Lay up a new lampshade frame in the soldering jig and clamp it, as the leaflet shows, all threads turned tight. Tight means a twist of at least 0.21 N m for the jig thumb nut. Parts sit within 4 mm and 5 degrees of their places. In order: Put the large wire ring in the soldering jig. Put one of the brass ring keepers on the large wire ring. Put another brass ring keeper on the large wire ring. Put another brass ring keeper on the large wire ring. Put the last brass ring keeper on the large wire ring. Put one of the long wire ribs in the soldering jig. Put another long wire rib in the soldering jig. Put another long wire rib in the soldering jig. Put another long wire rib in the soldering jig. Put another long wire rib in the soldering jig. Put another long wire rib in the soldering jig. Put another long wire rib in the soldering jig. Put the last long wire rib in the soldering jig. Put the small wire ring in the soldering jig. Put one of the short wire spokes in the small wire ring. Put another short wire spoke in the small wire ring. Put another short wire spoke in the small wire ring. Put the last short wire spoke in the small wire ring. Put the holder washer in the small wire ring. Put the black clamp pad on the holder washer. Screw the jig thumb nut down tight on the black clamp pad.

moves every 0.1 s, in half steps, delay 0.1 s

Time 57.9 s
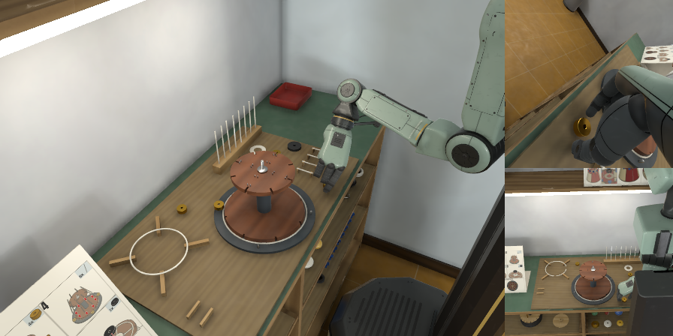C539 R549688458480598507469501405022t520527649i520584650m507552589r487548580e621631419

Rt500509500i500495500
Rt500504500i500496500
Rt500499500i500499500
Rt500503499i500494499m500500499r500500499
Rt500508497i501490497m501500496r500500496
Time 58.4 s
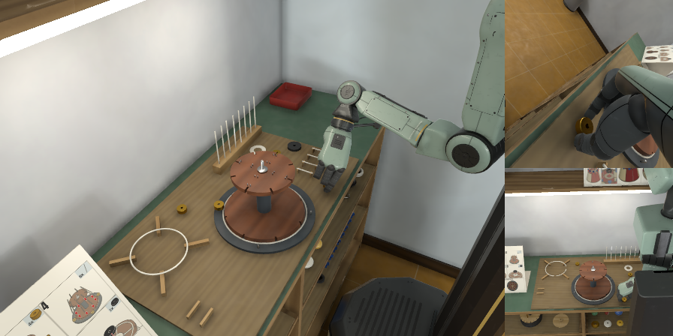C539 R549688457480598507469500405014t519533649i520579650m507552589r487548580e621631419

Rt501510497i502488497
Ri502490497m500500496r500500496
R500498500t502511498i502490498m500500496r500500497
R500482500t501509498i501491498m500500496r500500497
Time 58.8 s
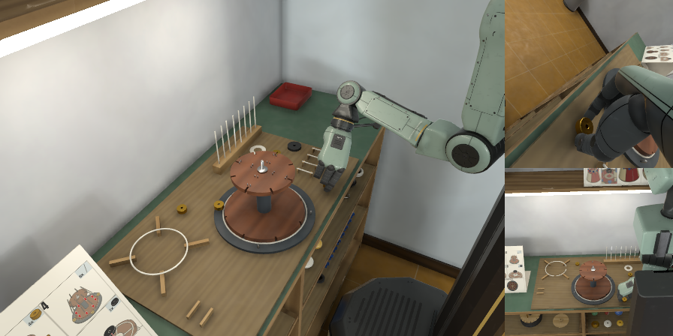C539 R549688458480598507469500405011t519534648i521577650m508553585r487548575e621631419

R497464497t501506499i500495499m500500496r500500497
R487456481500498498500t501504499i500496499m500500496r500501497
R476458461500496498500i500495499m500501497
R468464438498490499500t501506499i501494499r500501498
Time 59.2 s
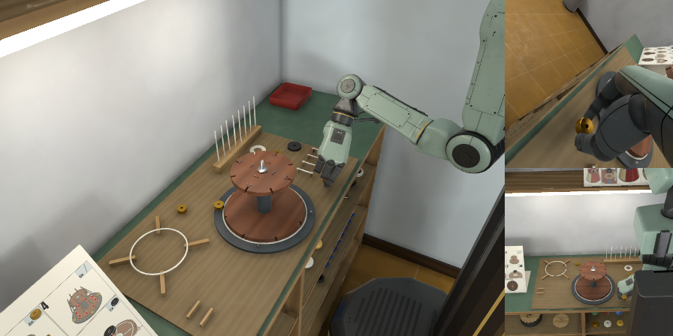C539 R547681455481598507470501405012t519534648i521577650m508553579r487549571e622631419

R463474418497484497500t501508498i501493498m500501499r500501498
R459482411498482499500t501509498i501492498m500500498
R458486414496486501500i501491497m500500498r500501498
R460500432497492505500t501510498i501490497r500501498
